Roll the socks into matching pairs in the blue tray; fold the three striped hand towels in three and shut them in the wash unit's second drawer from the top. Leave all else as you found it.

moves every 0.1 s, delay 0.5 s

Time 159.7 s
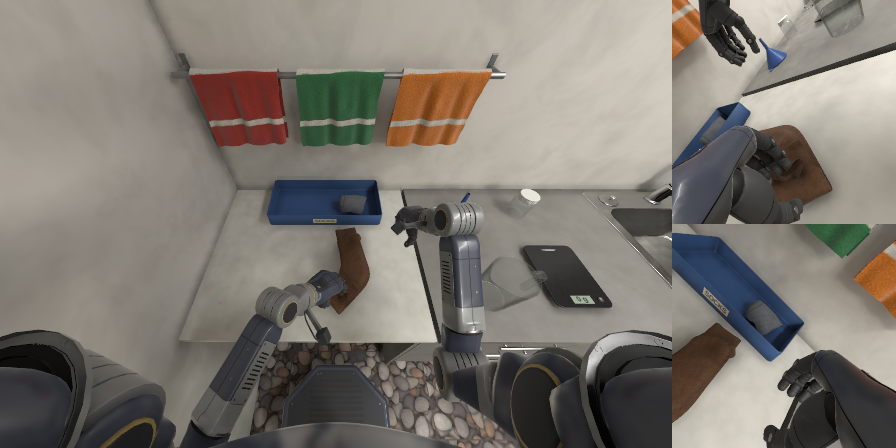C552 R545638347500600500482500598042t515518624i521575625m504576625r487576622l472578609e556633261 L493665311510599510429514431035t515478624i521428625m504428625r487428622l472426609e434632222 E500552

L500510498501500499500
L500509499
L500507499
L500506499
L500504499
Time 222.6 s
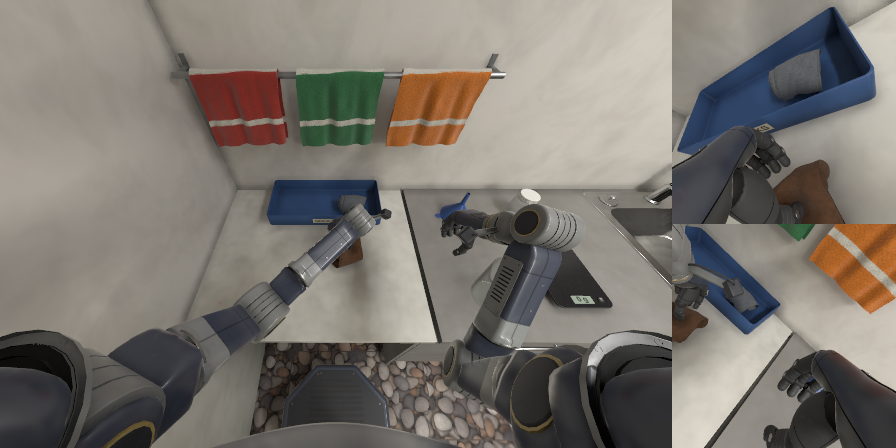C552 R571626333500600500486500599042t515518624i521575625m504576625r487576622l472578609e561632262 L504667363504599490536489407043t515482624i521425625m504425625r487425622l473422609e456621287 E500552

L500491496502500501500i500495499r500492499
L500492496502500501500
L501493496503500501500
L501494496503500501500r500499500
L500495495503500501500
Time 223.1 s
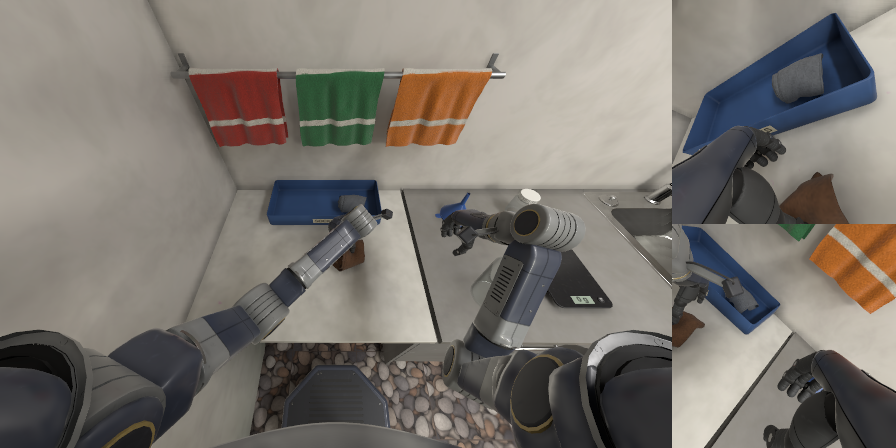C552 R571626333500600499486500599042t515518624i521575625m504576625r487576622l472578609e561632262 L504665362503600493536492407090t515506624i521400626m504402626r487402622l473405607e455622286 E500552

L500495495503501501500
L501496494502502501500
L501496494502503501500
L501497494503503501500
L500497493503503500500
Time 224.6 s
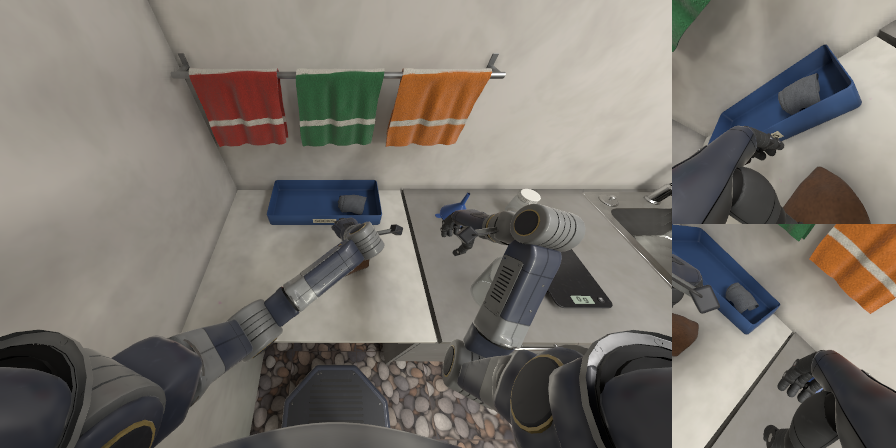C552 R571626333500600500486500599042t515518624i521575625m504576625r487576622l472578609e561632262 L506658355498600508527508404096t515511623i521396625m504395625r487394621l472398603e452627279 E500552

L500501496500498500500t500501500i500499500m500499500r500499500l499498499
L501504494499495499500
L502507491498493499500m500499500
L503508490497491499500
L503510491497489499500i500498499
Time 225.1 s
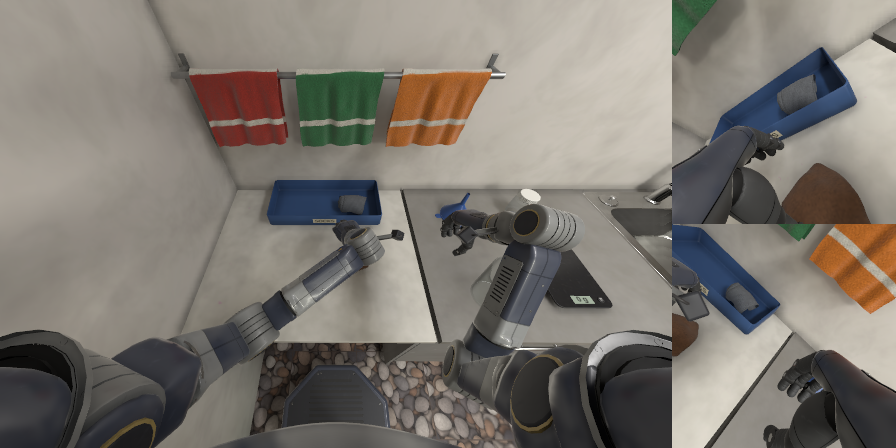C552 R571626333500600499486500599042t515518624i521575625m504576625r487576622l472578609e561632262 L507658353497599510525510404096t515511623i521396625m504395625r487394621l472398603e451627278 E500552

L502510493497488499500
L500510496498492499500
L499511498499497499500
L499511499
L499511499
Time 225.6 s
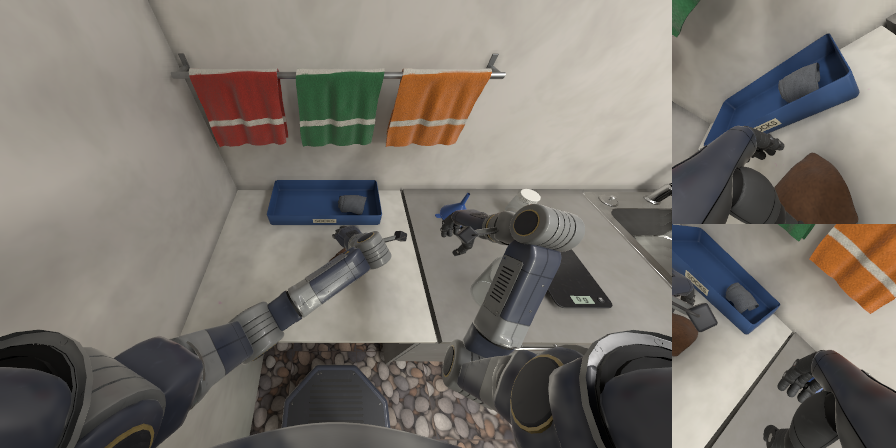C552 R571626333500600500486500599042t515518624i521575625m504576625r487576622l472578609e561632262 L508662349498600506539506408096t515512623i521396625m504394625r487393621l471396602e454626279 E500552

L499511499
L499510499
L499509499
L499508499500500500500
L499506499
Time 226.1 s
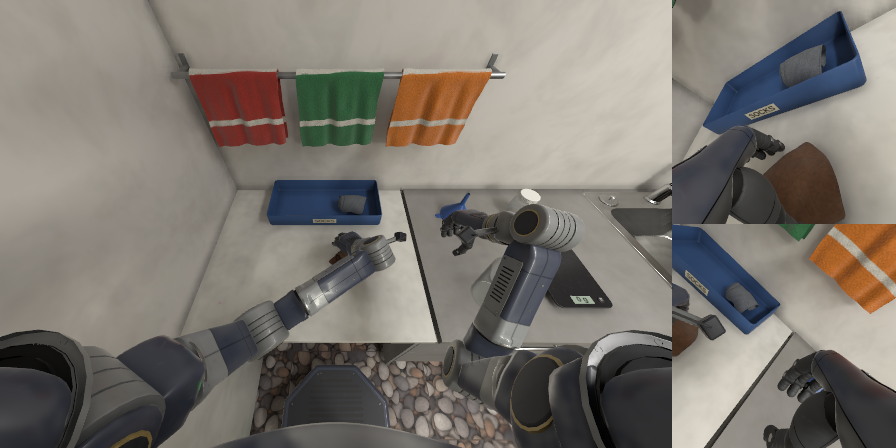C552 R571626333500600500486500599042t515518624i521575625m504576625r487576622l472578609e561632262 L509668348498600503546504411096t515512623i521398625m504394625r487393621l471396602e456626279 E500552

L499504499
hold
hold
hold
Lt500492501i500506500m500508500r500509500l501506503
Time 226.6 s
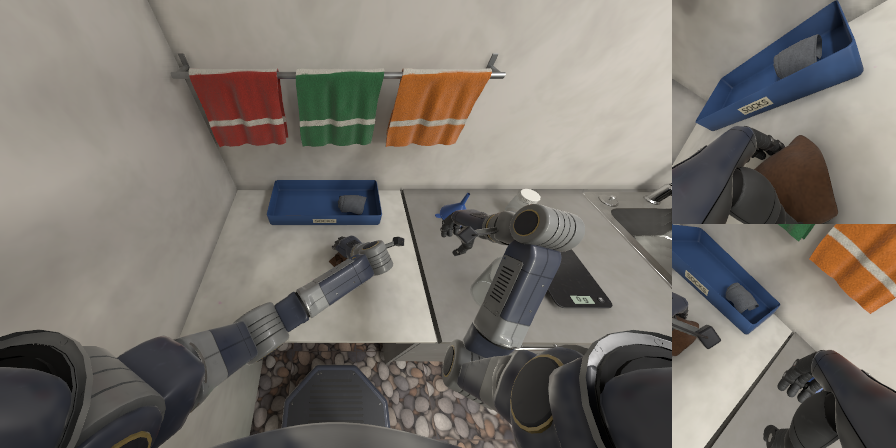C552 R571626333500600500486500599042t515518624i521575625m504576625r487576622l472578609e561632262 L508674348498600503546504411096t515512623i521398625m504394625r487393621l471396602e456626278 E500552

Lt500488501i500510500m500512500r500513500l501509505
Lt500486501i500510500m500512500r500512500
Lt500487500i500509499m500512500r500512500l500506503
Lt500488500i500511500m500512500r500513500l500508503
Lt500489500i500511500m500512500r500512500l500509502
Lt500489500i500512500m500512500r500512500l500511501
Lt500489500i500512500m500512500r500512500l500512500
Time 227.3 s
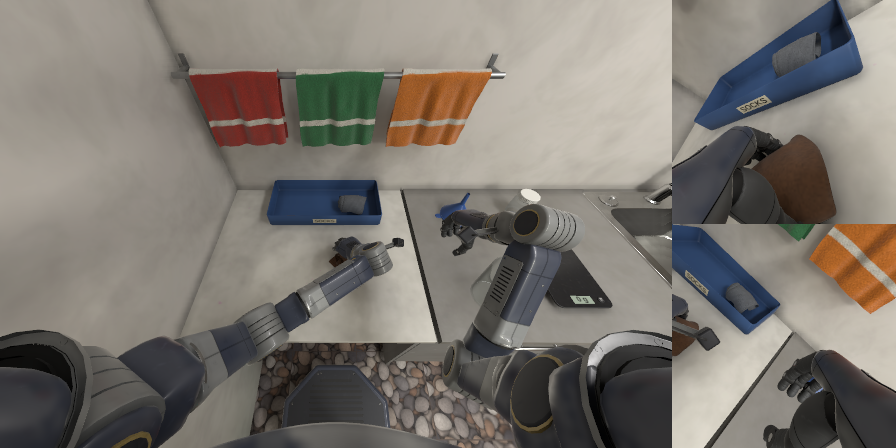C552 R571626333500600500486500599042t515518624i521575625m504576625r487576622l472578609e561632262 L509674348498600503546504411087t515505624i521404626m504401625r487401621l472401605e456626278 E500552

Lt500490500i500512500m500512500r500512500l500511500
Lt500491500m500511500r500507500l500512500
Lt500491500i500506500m500506500r500505500l500505500
Lt501496499i500504499m500502499r500506500l500507500
Lt502484496i500512497m500506498r500508500l500509500
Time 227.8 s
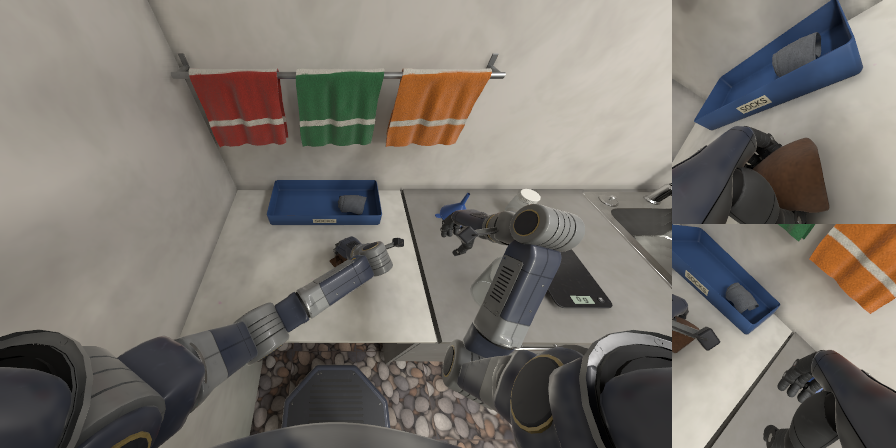C552 R571626333500600500486500599042t515518624i521575625m504576625r487576622l472578609e561632262 L509674348498600503546504411048t515485624i521422626m504422625r487422622l472417609e456626278 E500552

Lt503473491i500517495m500509497r500507500
Lt503473490i499516495m500509497
Lt502480493i499512496r500503500l500503500
Lt501486495i499511497m501504499r500503500l500503500
Lt501491498i500509498m501504500r500503500
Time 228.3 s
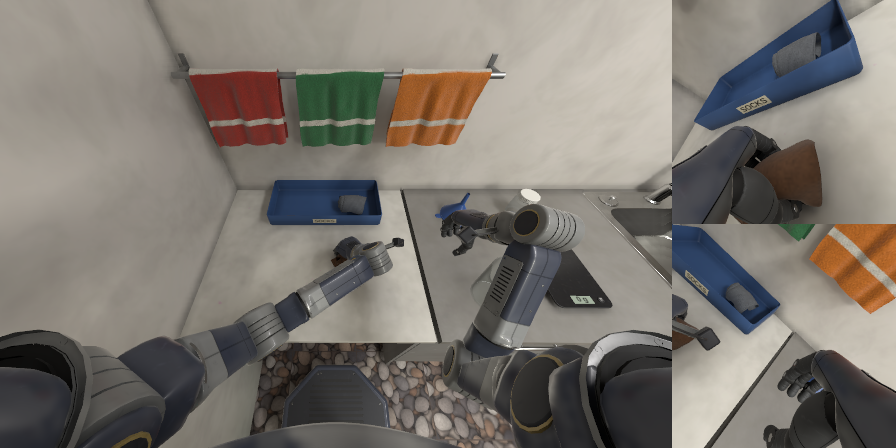C552 R571626333500600500486500599042t515518624i521575625m504576625r487576622l472578609e561632262 L509674348498600503546504411028t515476625i521433626m504433626r487433622l472430609e456626278 E500552

Lt501494499i500507499m500503500r500503500l501503500
Lt500497499i500506499m500503500r500503500
Lt500497500i500505499r500503499l500503500
Lt500498500i500504499m500502500
Lt500498500
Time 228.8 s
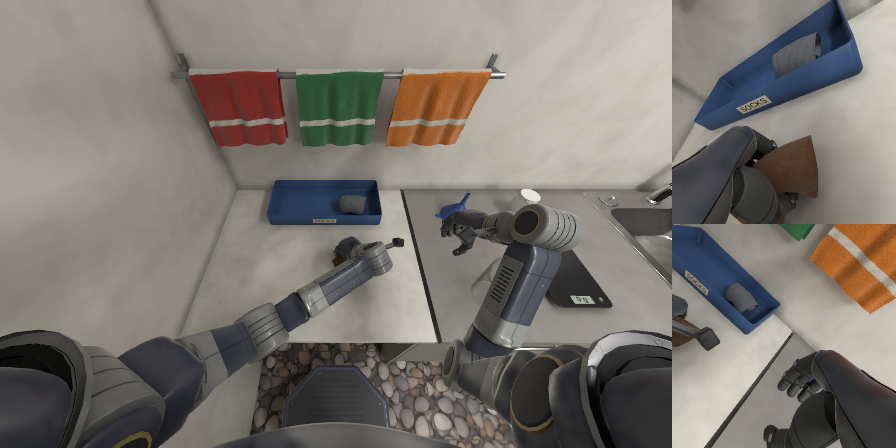C552 R571626333500600500486500599042t515518624i521575625m504576625r487576622l472578609e561632262 L509674348498600503546504411013t515466622i520438624m504438624r487441622l472439609e456626278 E500552

Lt500498500i500503500r500502500
Lm500501500
Lt500498500
Ll501501500
Lm500502500r501502500
hold
Ll500501500
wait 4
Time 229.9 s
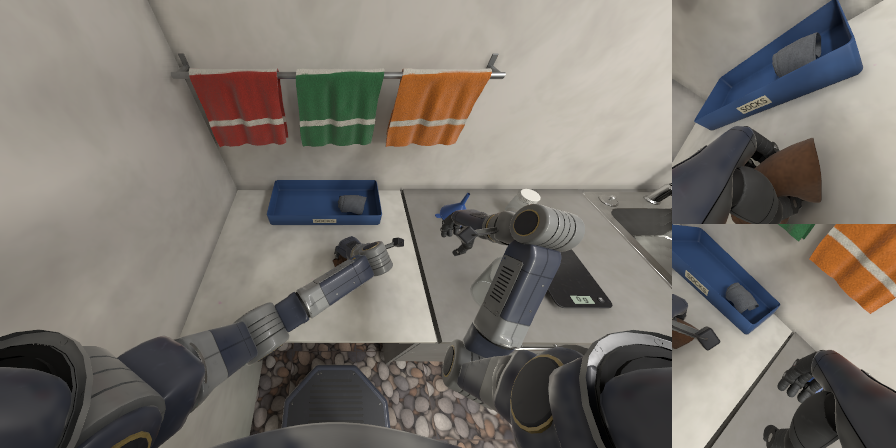C552 R571626333500600500486500599042t515518624i521575625m504576625r487576622l472578609e561632262 L509674348498600503546504411019t515473625i521440626m504440626r487446622l473444610e456626278 E500552

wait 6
L499497499
L499494499
L499490499
L499487499l500501500
L499486499
L499485499
L499485499
L499485499
L498486499500503500500
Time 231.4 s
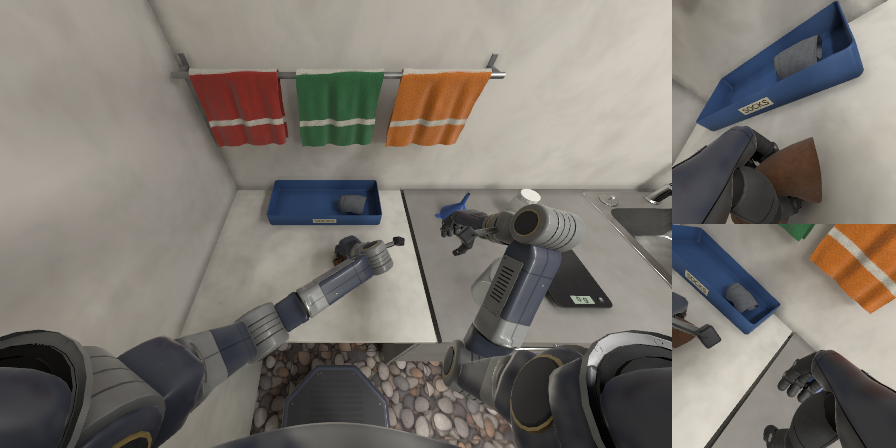C552 R571626333500600499486500599042t515518624i521575625m504576625r487576622l472578609e561632262 L509672348498600503546504411019t515474625i521440626m504441626r488446622l472445610e456626278 E500552

L497486500500506500500
L493487502500507500500
L489487503500508500500
L485487505501509500500
L482486507501509500500
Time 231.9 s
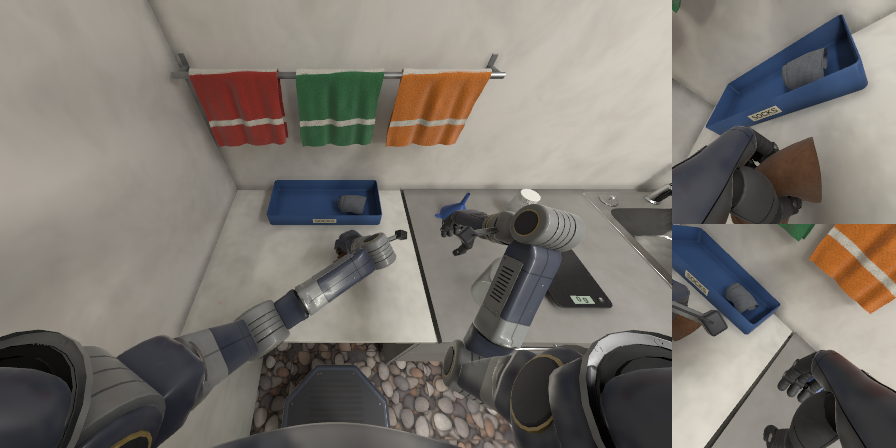C552 R571626333500600500486500599042t515518624i521575625m504576625r487576622l472578609e561632262 L508664348498600503546504411019t515474625i521440626m504441626r488446622l472445610e456626279 E500552

L478487508500509500500
L475487509500509500500
L472487511501509500500
L470487512501509500500
L468488513500509500500
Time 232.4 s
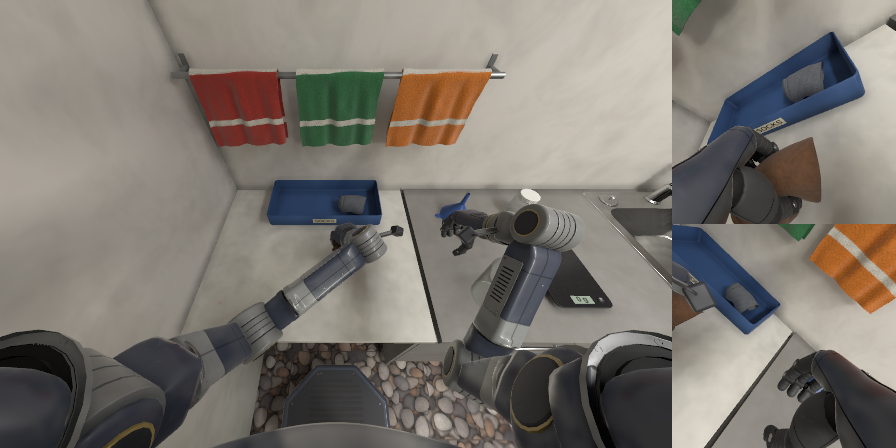C552 R571626333500600500486500599042t515518624i521575625m504576625r487576622l472578609e561632262 L504657350499600504533504406019t516474625i521440626m504441626r488447622l472446610e451627278 E500552

L466488513500508500500e484501499
L467489513501508500500
L469490512501507500500t499496499
L475492510500505500500
L483494507500504500500
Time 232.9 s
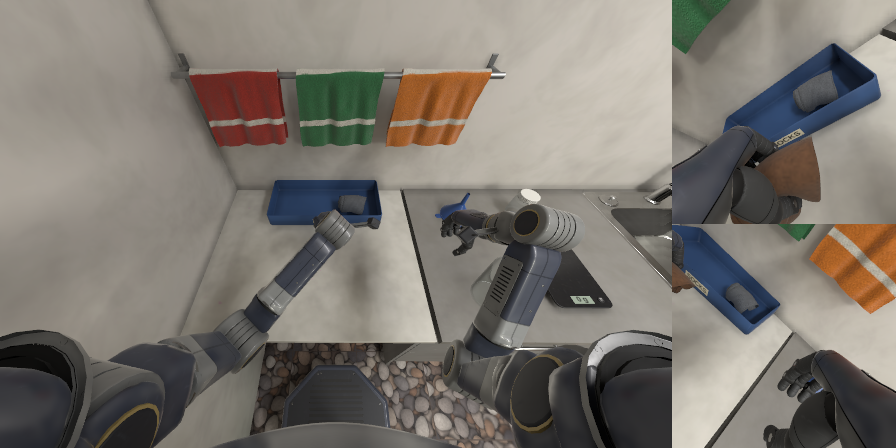C552 R571626333500600500486500599042t515518624i521575625m504576625r487576622l472578609e561632262 L491650356499600505516505401019t516474625i521440626m504441626r488447622l472446610e444629275 E500552

L491497503i500503500
hold
Li500503499
Li500503499r500501500
hold
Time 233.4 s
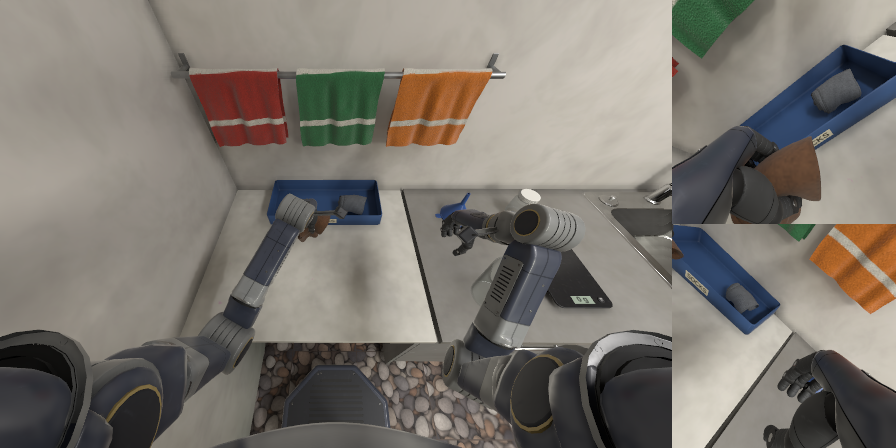C552 R571626333500600500486500599042t515518624i521575625m504576625r487576622l472578609e561632262 L474645363500600505502505400018t516473625i521440626m504441626r488447622l472446610e438629274 E500552

hold
hold
hold
hold
hold
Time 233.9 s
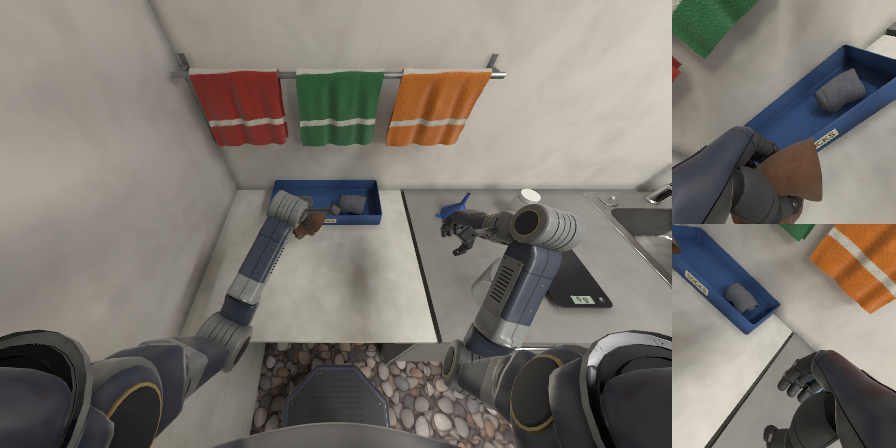C552 R571626333500600500486500599042t515518624i521575625m504576625r487576622l472578609e561632262 L472644364500600505501505400018t516473625i521440626m504441626r488447622l472446610e437629275 E500552

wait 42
L497498505501501500500
L494497512502501500500
L490496519502500500500
L488495525503500500500
L487495528503500500500
L487496529504500500500
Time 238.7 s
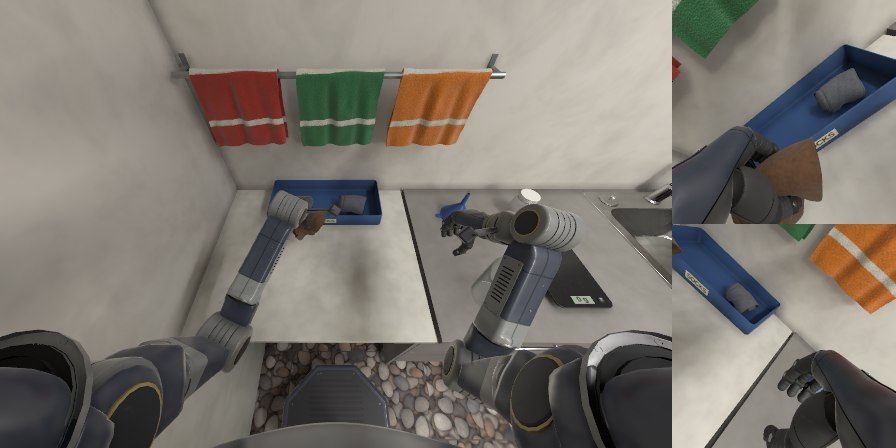C552 R571626333500600500486500599042t515518624i521575625m504576625r487576622l472578609e561632262 L472644365500600505500505400018t516473625i521440626m504441626r488447622l472446610e437629275 E500552

L487497529504500500500
L489498529504500499500
L490498528504500499500
L492499527504500500500
L494499528504500500500
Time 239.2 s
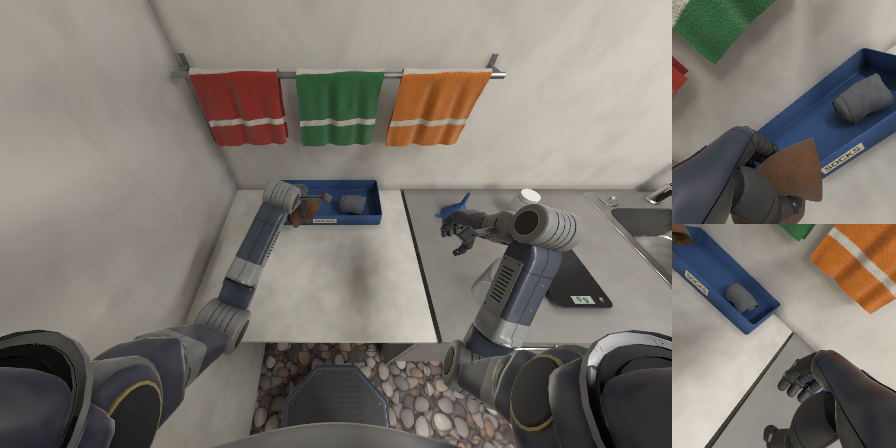C552 R571626333500600500486500599042t515518624i521575625m504576625r487576622l472578609e561632262 L466642380499599510500510401018t516473625i521440626m504441626r488447622l472446610e435625283 E500552

L495501529504500500500
L496504530504500500500
L497507530503500500500
L498510529503500500500
L498513526504500500500
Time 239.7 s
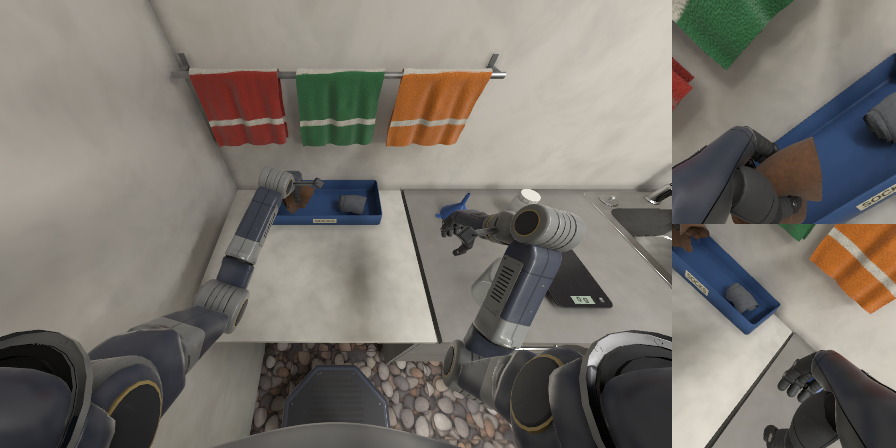C552 R571626333500600500486500599042t515518624i521575625m504576625r487576622l472578609e561632261 L461642396500599516500516401018t516473625i521440626m504441626r488447622l472446610e435619291 E500552

L498515518504500500500
L499515511
L500517505502500500500
L500520501
L499523499
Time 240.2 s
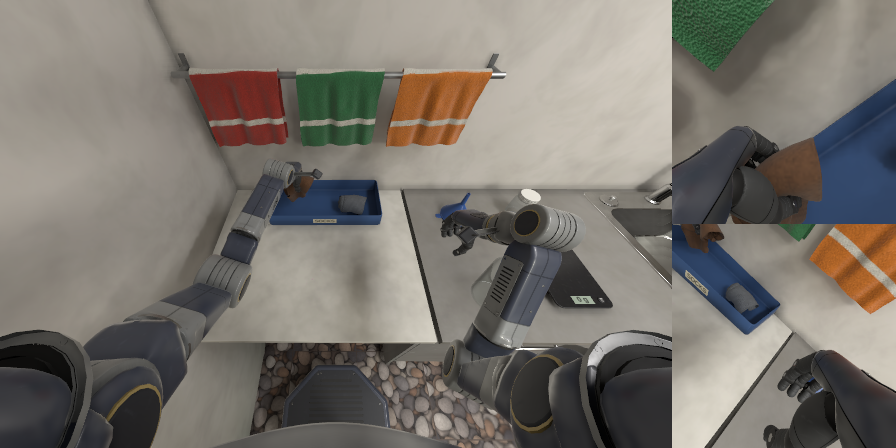C552 R571626333500600500486500599042t515518624i521575625m504576625r487576622l472578609e561632261 L459647413500598521500521402018t516473625i521440626m504441626r488447622l472446610e437610301 E500552

L499521499
L500518497500500500500
L500516496
L500514494499500500500
L499512492
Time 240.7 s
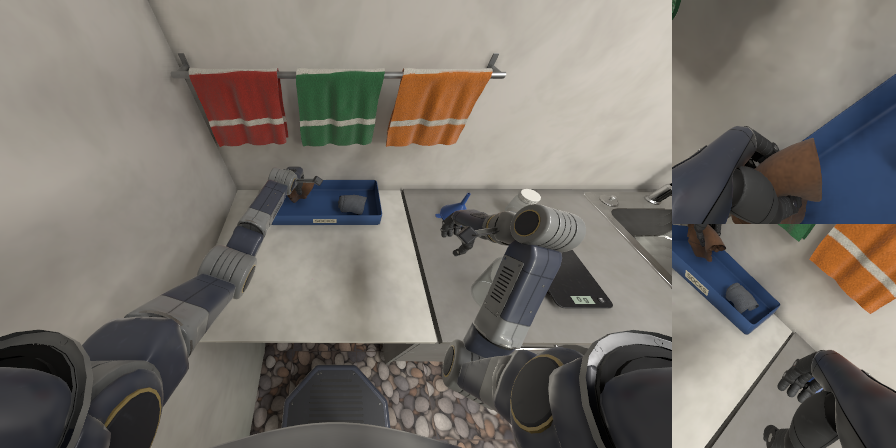C552 R571626333500600500486500599042t515518624i521575625m504576625r487576622l472578609e561632261 L459656417500597524500524403018t516473625i521440626m504441626r488447622l472446610e439608303 E500552

L499511491499500500500
L499510490498500500500
L500508490498500500500
L500506491498500500500
L499504493
